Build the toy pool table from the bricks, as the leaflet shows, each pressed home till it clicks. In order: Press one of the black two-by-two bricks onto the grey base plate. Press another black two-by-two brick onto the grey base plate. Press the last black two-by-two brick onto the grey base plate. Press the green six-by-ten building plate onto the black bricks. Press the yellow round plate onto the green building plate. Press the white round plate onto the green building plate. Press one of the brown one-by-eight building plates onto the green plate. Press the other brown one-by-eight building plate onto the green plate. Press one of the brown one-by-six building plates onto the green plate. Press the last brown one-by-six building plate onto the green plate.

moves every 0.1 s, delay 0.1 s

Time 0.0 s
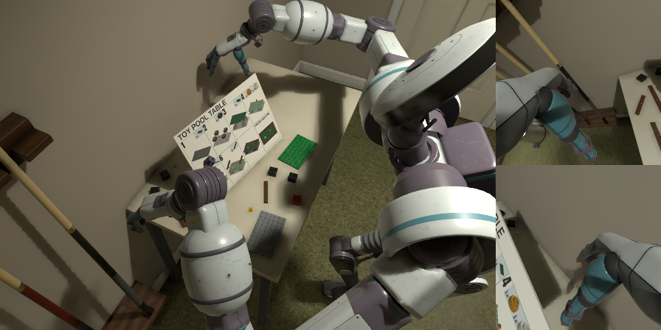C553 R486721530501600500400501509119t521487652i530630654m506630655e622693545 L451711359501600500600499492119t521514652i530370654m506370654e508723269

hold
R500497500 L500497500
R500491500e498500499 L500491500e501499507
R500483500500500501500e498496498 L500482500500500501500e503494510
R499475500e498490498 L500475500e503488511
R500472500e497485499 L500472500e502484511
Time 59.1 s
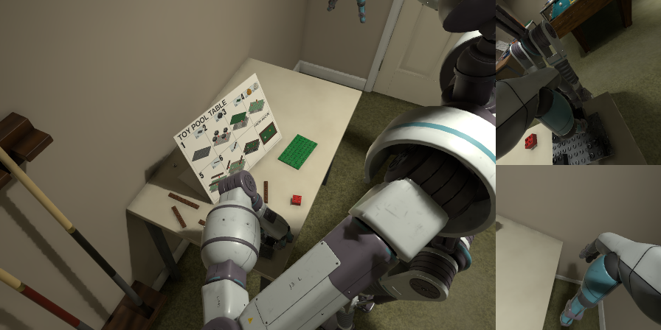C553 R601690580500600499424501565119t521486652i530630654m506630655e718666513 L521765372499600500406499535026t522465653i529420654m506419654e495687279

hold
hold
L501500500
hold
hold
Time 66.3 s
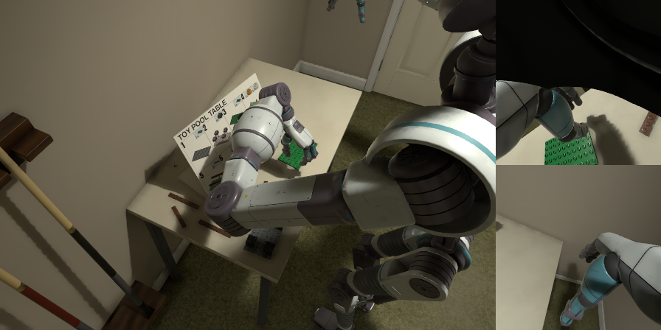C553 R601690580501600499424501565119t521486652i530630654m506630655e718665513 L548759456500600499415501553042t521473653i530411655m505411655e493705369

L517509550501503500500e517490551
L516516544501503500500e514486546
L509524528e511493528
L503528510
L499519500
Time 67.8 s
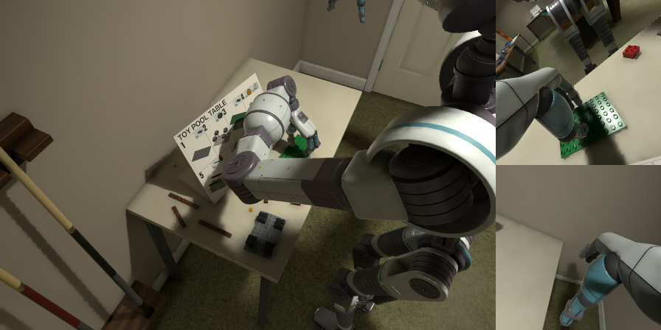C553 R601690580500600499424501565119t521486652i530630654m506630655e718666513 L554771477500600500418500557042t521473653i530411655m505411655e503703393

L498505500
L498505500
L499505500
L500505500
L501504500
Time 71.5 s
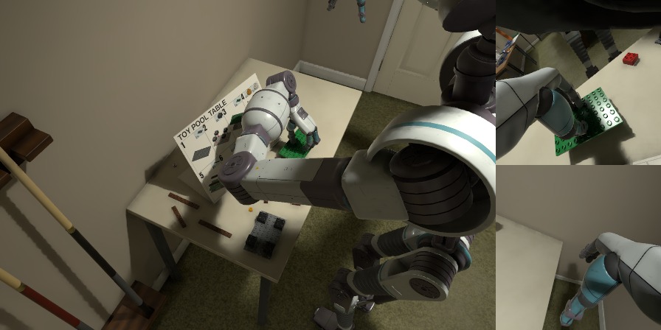C553 R601690581500600499424501565119t521486652i530630654m506630655e718666513 L552763475500600500417500556034t521468653i530416655m506412655e501702391

L479482451500497500500t501490498e472495452
L479491447499497499500t501489497i500508498m500503499e474495447
L478496447499497499500i500508498
L478499447499497499500
L478500446499497499500
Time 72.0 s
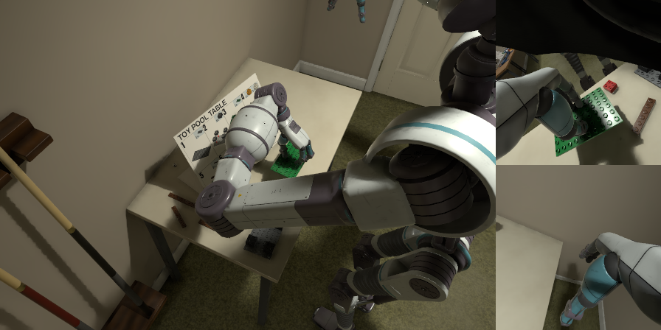C553 R601690580500600499424501565119t521486652i530630654m506630655e718666513 L542756449499600501414499551034t522469653i530416655m506412654e488700366

L478500446499497500500
L479500446499497500500
L479501447499496500500e490486443
L478501448499496499500
L478500447499497499500t500490498
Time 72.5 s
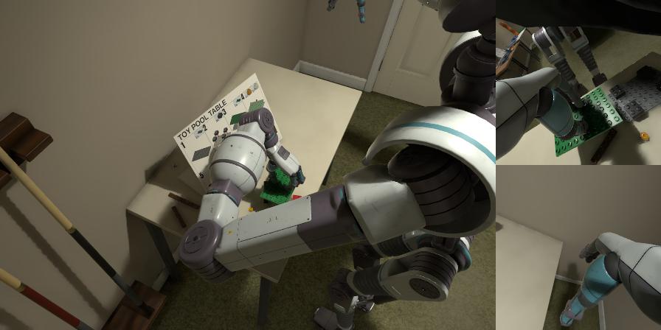C553 R601690580500600499424501565119t521486652i530630654m506630655e718666513 L531756421499600501411499545034t522469653i530416655m506412654e482696335

L478500447499497500500t500491498i500507498m500502499
L479500447499497500500t500492499i500506499
L479500448499497500500
L481500454
L485500464499498500500
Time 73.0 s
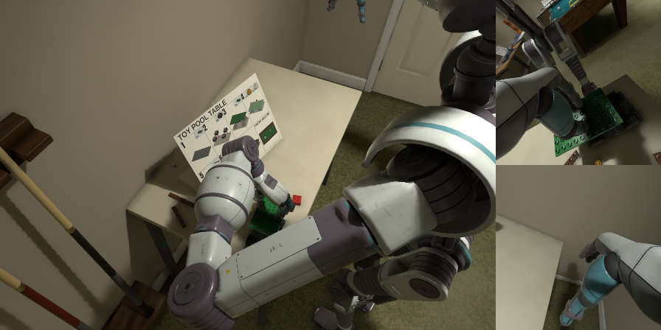C553 R601690580500600499424501565119t521486652i530630654m506630655e718666513 L521756393500600501409500540034t522469653i530417655m506412654e481685304

L491500478
L496500491
hold
hold
hold
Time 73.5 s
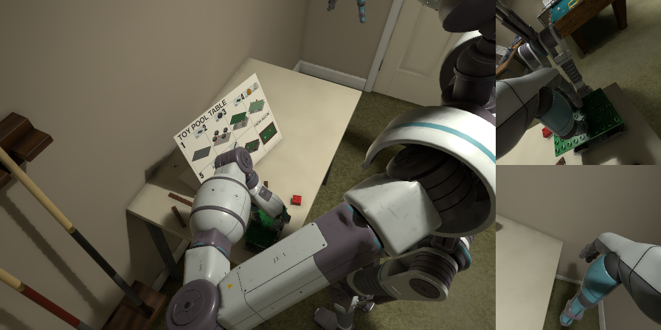C553 R601690581500600499424501565119t521486652i530630654m506630655e718666513 L518756385500600500408500539034t522469654i530417655m506412654e483680294

L502512500499501500500e499502504
L503522500499502500500
L502523500
L500516500
L500511500t501490498i500507498
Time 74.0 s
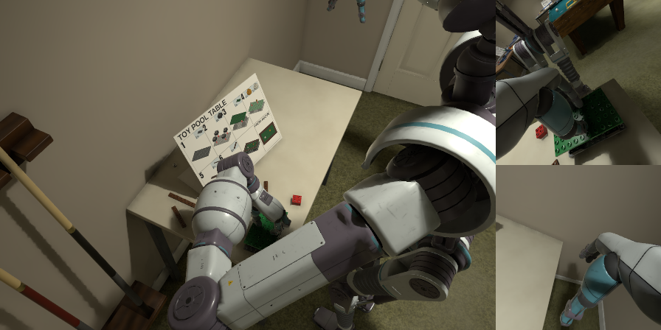C553 R601690581500600499424501565119t521486652i530630654m506630655e718665513 L518763385500600499409501541034t522469654i530417655m506412654e483682296

L501508500t500492498i500506498
L501505500
hold
hold
hold
L499500499501500501500
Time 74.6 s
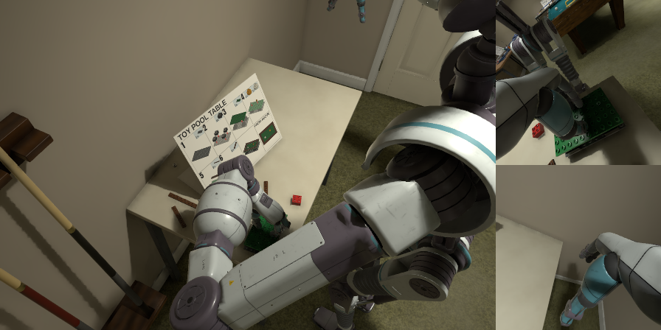C553 R601690581500600499424501565119t521486652i530630654m506630655e718665513 L518767385500600499409500541034t522469653i530417655m506412654e484684297

L499502499502500501500
L500503499
L500503499
L500503500
L500503500
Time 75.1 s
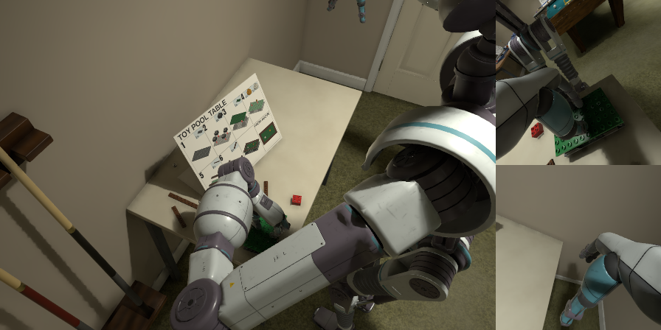C553 R601690580500600499424501565119t521486652i530630654m506630655e718665513 L518768385499600501409499541034t522469653i530417655m506412654e484684295

L500500500
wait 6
L500500501
L501501501500499500500
hold
L500502500
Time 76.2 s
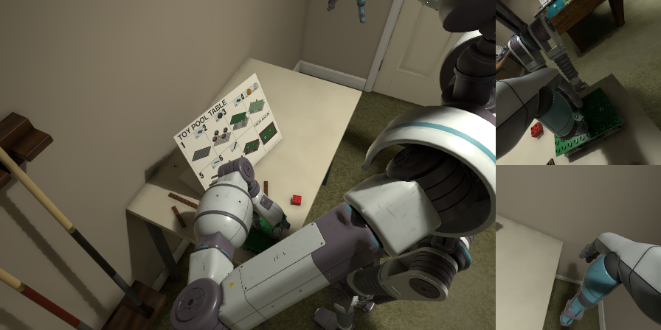C553 R601690580500600499424501565119t521486652i530630654m506630655e718665513 L518768385499600501408499540034t521469653i530417654m505412654e484684296

L500502500
hold
Lt501490498i499507499
Lt501489498
Lt501488497i499508498
L500504500m500502500
L500506501
L500509501
L500512501
L500514501
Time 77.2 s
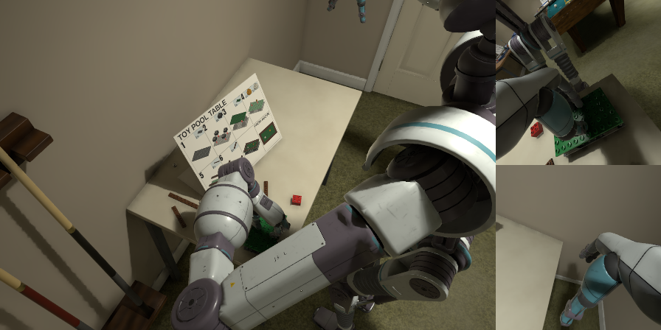C553 R601690580500600499424501565119t521486652i530630654m506630655e718665513 L518768385499600501408499540034t521469653i530417654m505413654e484684296

L500516501
L499517501
L499518501
hold
L499517501
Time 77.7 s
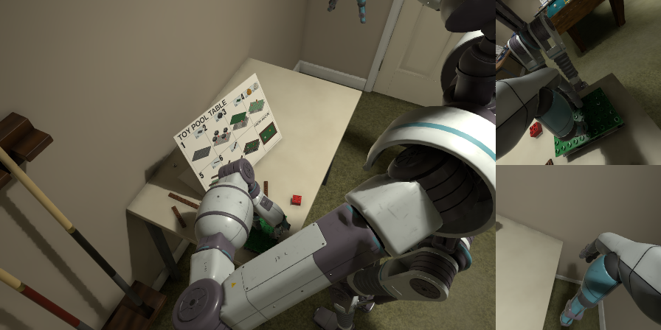C553 R601690580500600499424501565119t521486652i530630654m506630655e718665513 L518769385499600501409499540035t521470653i530417654m505413653e484684296

L499518501
hold
L499519501
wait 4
L499499501
L499498501i500507499
L499499501t501492499i500504499m501501500
Lt501500500i500498500m501499500
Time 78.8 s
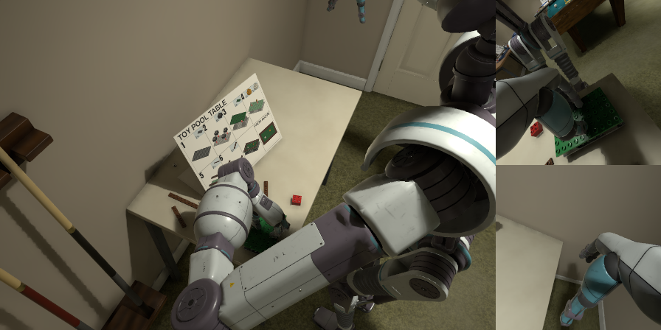C553 R600690581500600499424501565119t521486652i530630654m506630655e718666513 L518769386499600501408499540034t521469653i530416655m505412654e484685296

Lt500505500i500494500m500497500
Lt500507500i500493500
hold
Lt500503500
hold
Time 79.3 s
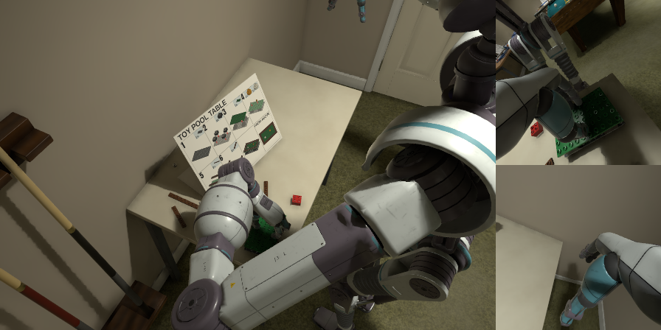C553 R601690580500600499424501565119t521486652i530630654m506630655e718665513 L518768385499600501408499540045t521474653i530410654m506409654e484684296

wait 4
L501501500
L501502500
hold
hold
L501493499t500500501i500498501
L500483499
L500478500i500499500
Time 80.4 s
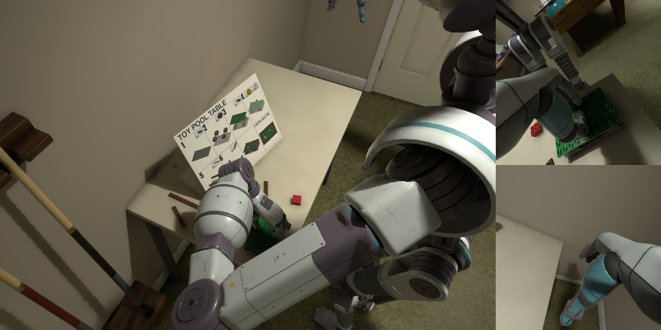C553 R601690580500600499424501565119t521486652i530630654m506630655e718665513 L519768385499600501408499540046t521475653i530409655m506409654e484684295

L500480500i500501500
L500487500i500501499
L500495500500500500500
Lt500500499
hold
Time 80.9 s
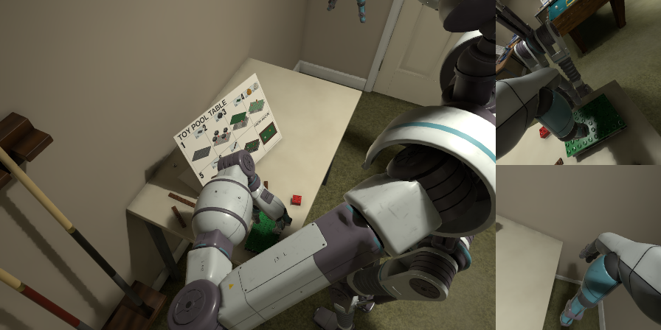C553 R601690580500600499424501565119t521486652i530630654m506630655e718665513 L518759385499600501408498540045t521475654i530409654m506409654e483681294

hold
Lt500504501i499494502m500505498
Lt500516503i497482503m501521485
Lt500525502i494474501m502535461
Lt500533498i493469497m502529449
Lt500525496m502514456
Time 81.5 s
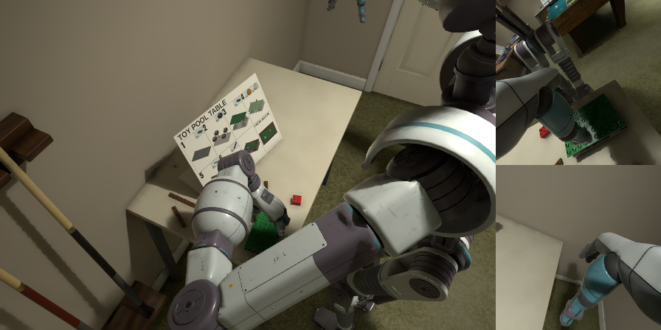C553 R601690580500600499424501565119t521486652i530630654m506630655e718665513 L519759385499600501408499540061t521494656i526387657m507439628e483681294

Li497488497m501504480
Lm501501493
Lm500500497
hold
L499501502500498500500t500496501i500504501
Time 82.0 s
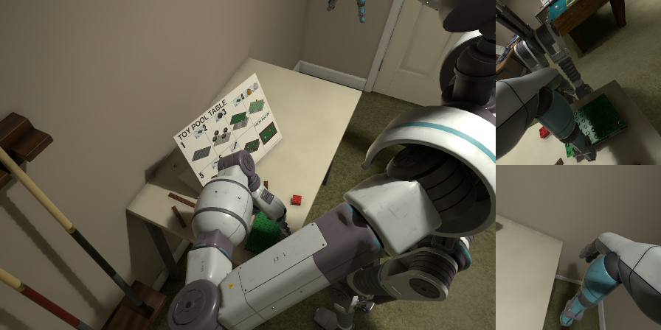C553 R601690580500600499424501565119t521486652i530630654m506630655e718665513 L519759385499600501408499540086t521514652i521370653m508446594e483681294

L497502506500495500500t500493502i500507502m500500499
L495502509500493500500t500490501i500509501
L495502510500492500500t500489501i500510501
L495503511500492500500t500489500i500510500
L494503511500492500500t500490500i500510500
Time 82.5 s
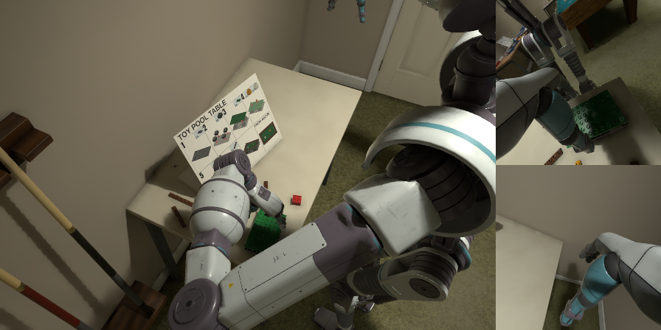C553 R601690580500600499424501565119t521486652i530630654m506630655e718665513 L517760389499600500405499530068t522502654i522382655m508446593e483682295

L494503511500491500500t500490500i500511500
L495502511501491500500t500491499i500511496
L495503511501491499500t500490494i501511490
L494502511501492499500t501490488i502510485
L495502511500492500500t502490484i503509485
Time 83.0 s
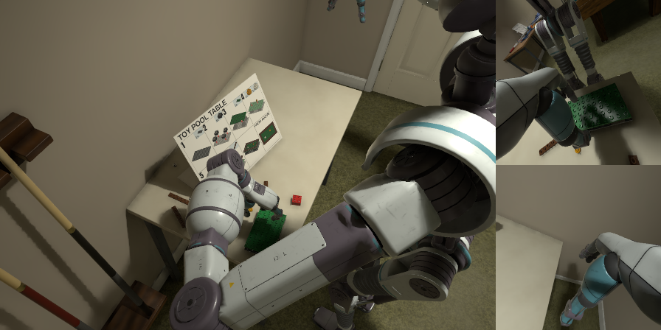C553 R601690580500600499424501565119t521486652i530630654m506630655e718665513 L514762395499600500401499515042t522486651i522401648m508446593e484683296

L494503511500492500500t502494487i502509490
L495503511500491500500t501494491i501509496
L495503511500491500500t500492495i501510499e499499502
L495503511501491500500t500490498i501505500
L494502511501492500500t500491499i501505500
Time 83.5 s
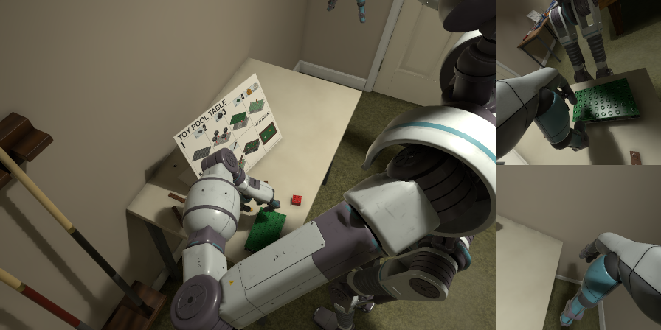C553 R601690580500600499424501565119t521486652i530630654m506630655e718665513 L511763401499600500400499499022t524473634i525416635m508446593e484685298

L495503510500492500500i500504500
L494503511500492500500t500499500i500503500
L495503511501491500500t501500500
L495503511501491500500t500498500
L495503510500491500500t500500499i500501500
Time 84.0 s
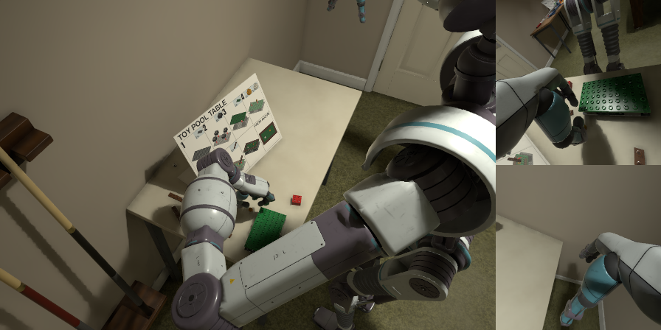C553 R601690581500600499424501565119t521486652i530630654m506630655e718665513 L508765406500600500401500484014t524467634i526420635m508446593e484686299

L495504511500492500500t500499499i500503499m500500499
L495505510501492500500t500499500i500501500m500499500
L495505510501492500500t500499500i500501499m500500499
L495506509500491500500t500496499i500503499m500500498
L495506510500491500500t500498500i500499500m500500501
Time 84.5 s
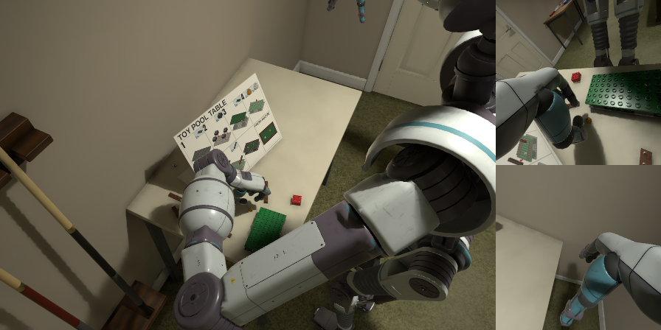C553 R601690580500600499424501565119t521486652i530630654m506630655e718665513 L505767412500600500405500469011t524465633i526422635m508445592e484688301

L496508509501492500500m500500501
L497508508501492500500
L498511505500493500500
L499514502500496500500
L500515500
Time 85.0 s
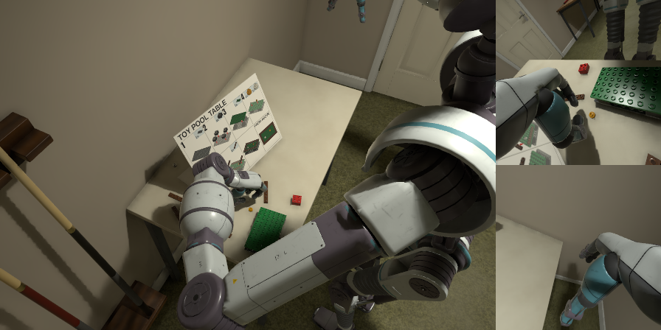C553 R601690580500600499424501565119t521486652i530630654m506630655e718665513 L503772416500600499410500456010t524463633i526421635m508446593e486690301

L500512500
L499507500
hold
L500501500
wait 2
L501501499
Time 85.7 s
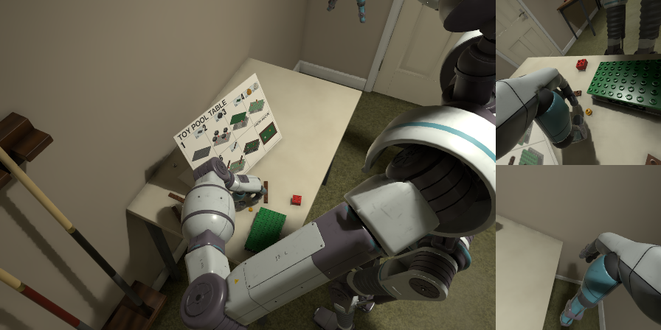C553 R601690580500600499424501565119t521486652i530630654m506630655e718665513 L503776416500600500410500456010t524463633i526421635m508446593e487693302

L501502498
L502503497
L502503497
L502503497
L502503497
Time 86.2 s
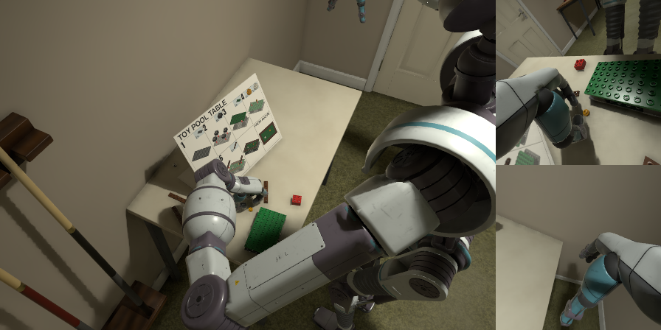C553 R601690580500600499424501565119t521486652i530630654m506630655e718665513 L504778415500600500410500456010t524463633i526421635m508446593e487693301

L502503497e499497497
L502503497
L502503497
L503504496
L502504497
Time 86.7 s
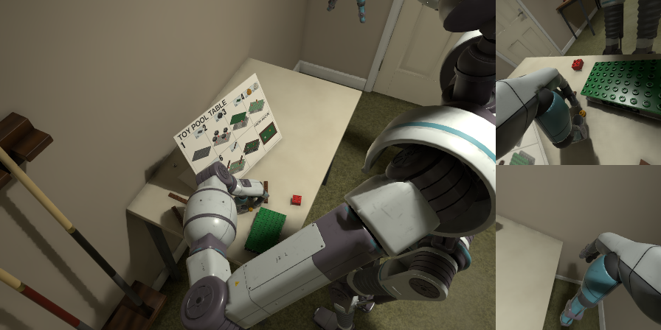C553 R601690580500600499424501565119t521486652i530630654m506630655e718665513 L505779413500600500410500456010t524463633i526421635m508446593e487692300

L501504499501499501500
L500505500
L500505500500500500500
L500504501
L500504501
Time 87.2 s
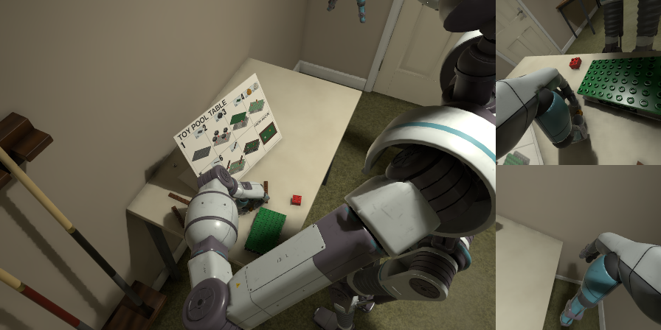C553 R601690580500600499424501565119t521486652i530630654m506630655e718665513 L506782412500600500411500455010t524463633i526421635m508446593e488693299

L500505500
L500505499
L500500500
hold
hold
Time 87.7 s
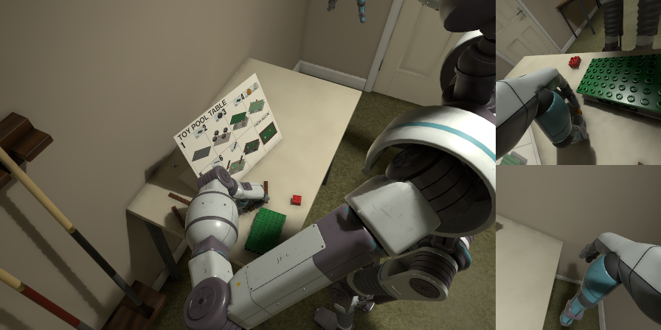C553 R601690580500600499424501565119t521486652i530630654m506630655e718665513 L506783413500600500411500455010t524463633i526421635m508446593e488694300

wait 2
Li500499501
hold
L499499499i499499501
L499498498
L499497499t500497500i500504500
Lt500496500i501506499
Lt500496500
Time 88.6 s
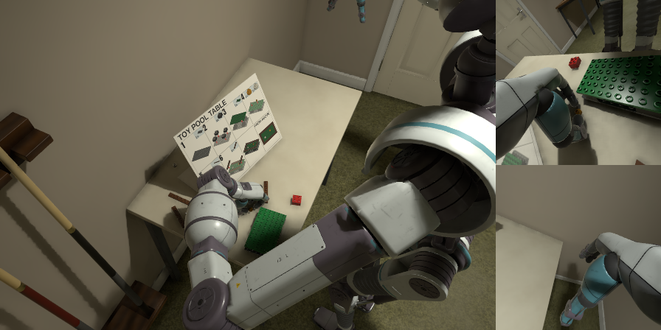C553 R601690580500600499424501565119t521486652i530630654m506630655e718665513 L505782412500600500411500455008t524462633i526422636m508446593e488693299

Lt500497500i501505500
Lt500498500i501505500
Lt500498500
Lt500497500i500505500
Lt500501500i500501500
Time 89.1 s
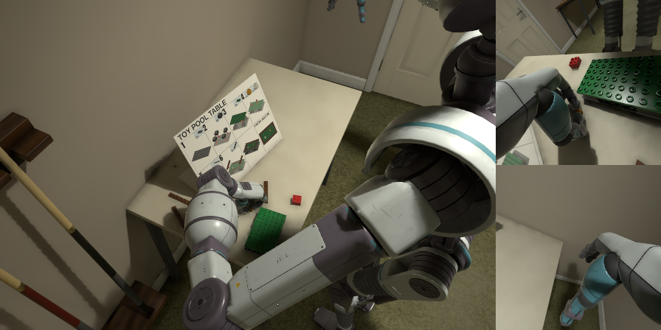C553 R601690580500600499424501565119t521486652i530630654m506630655e718665513 L505782412500600500411500455001t524458633i527429636m508446593e488693299

Lt500497498i500503498m500500498
Lt501494496i501506496m500501496
Lt501492496i501507496
Lm500500496
Lt501491497i502509496m500500496
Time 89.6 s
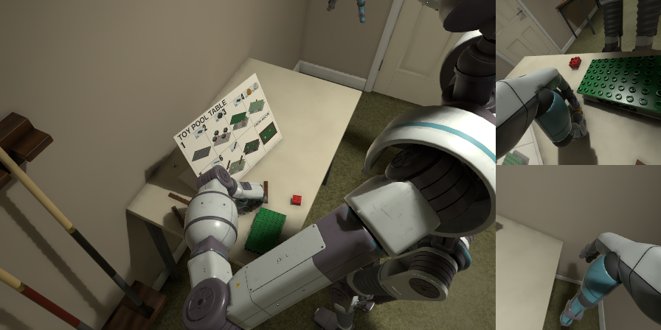C553 R601690580500600499424501565119t521486652i530630654m506630655e718665513 L505782412500600500411500455000t524458633i527429635m509446589e488693299

Lm500500496
Lt501491496m500500496
hold
Lm500500496
L500498500
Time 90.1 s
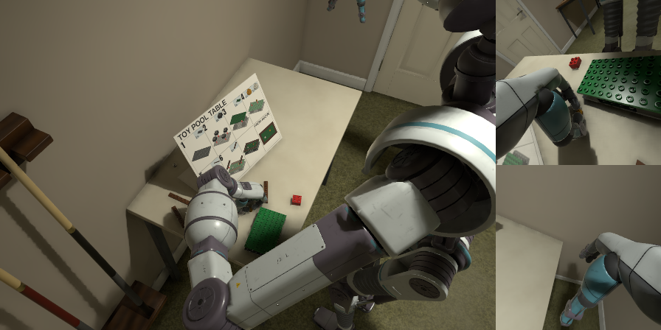C553 R601690580500600499424501565119t521486652i530630654m506630655e718665513 L505782412500600500411500455000t524458634i528429636m509446583e488693299

L500495499m500500497
L500491500m500499498
L500490500
L500485500500501500500m500498498
L500478499500504500500
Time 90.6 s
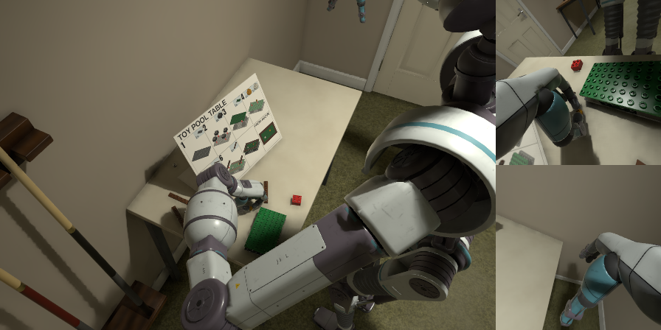C553 R601690580500600499424501565119t521486652i530630654m506630655e718665513 L505778412500600500411500455000t524458634i528429636m509445580e487692299

L506473491500508500500
L517473478500513500500
L525481466499516500500
L530493460499517499500
L526506466499515499500
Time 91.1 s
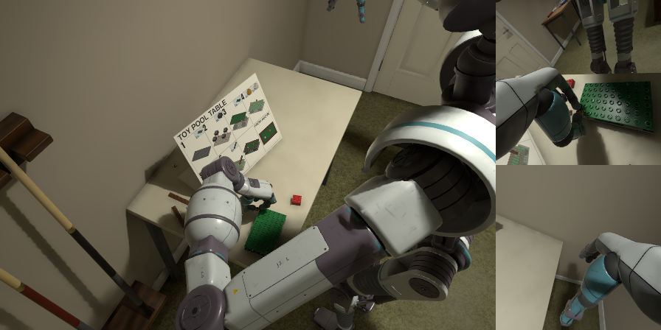C553 R601690581500600499424501565119t521486652i530630654m506630655e718665513 L513766402499600501403499474001t524458634i528429636m509444578e486686293

L516516479499512499500e502500497
L506515492499507499500e500503504
L501508499499503500500
hold
L500499500500500500500
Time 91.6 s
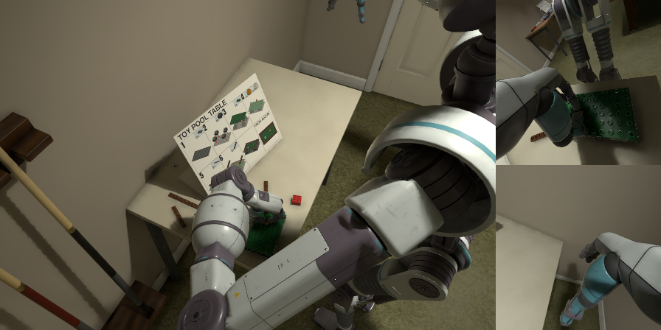C553 R601690581501600499424501565119t521486652i530630654m506630655e718665513 L519771395500600500401500489001t524458634i528429636m509444578e487685290

hold
hold
L500501500
L501503501
hold
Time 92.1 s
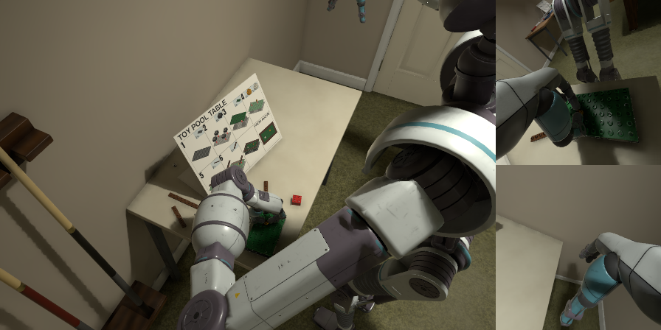C553 R601690580500600499424501565119t521486652i530630654m506630655e718665513 L519771394500600500401500488001t524458634i528429636m509444578e487685290

hold
hold
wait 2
L499500500
L499499500
hold
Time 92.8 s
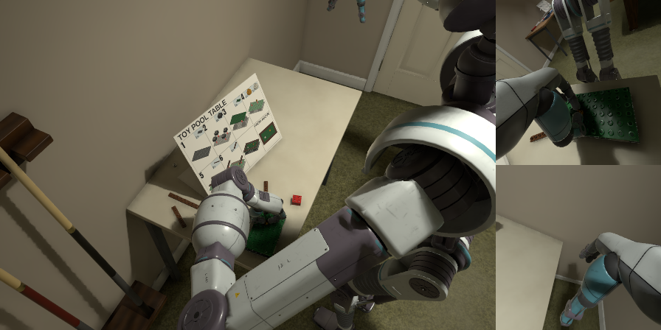C553 R601690580500600499424501565119t521486652i530630654m506630655e718665513 L519772395500600500401500488001t524458634i528429636m509444578e487685291

hold
hold
L500501501
L501501501
hold
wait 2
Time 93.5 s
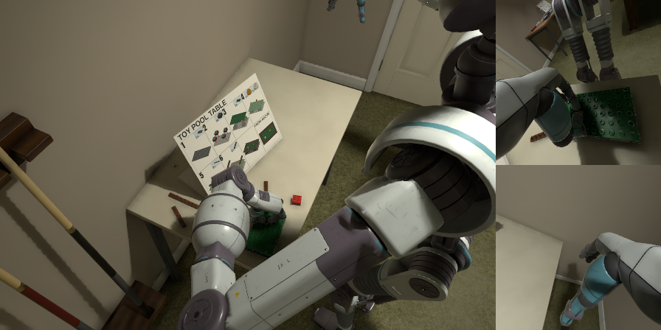C553 R601690580500600499424501565119t521486652i530630654m506630655e718665513 L519772395500600500401500488001t524458634i528429636m509444578e487686291

L499500500
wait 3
L500501500
L500502499
L500503499
L500503500
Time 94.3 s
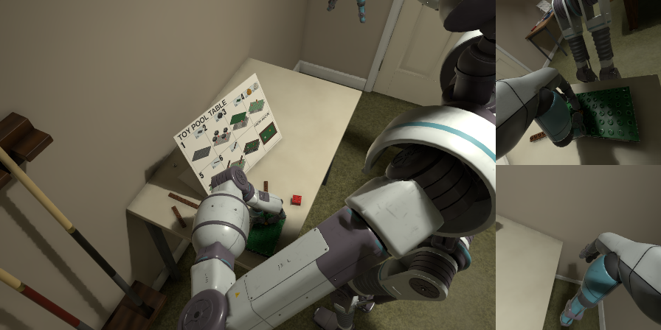C553 R601690580500600499424501565119t521486652i530630654m506630655e718665513 L519772395500600500401500488001t524458634i528429636m509444578e487686291

L500503500
L500503500
hold
hold
hold
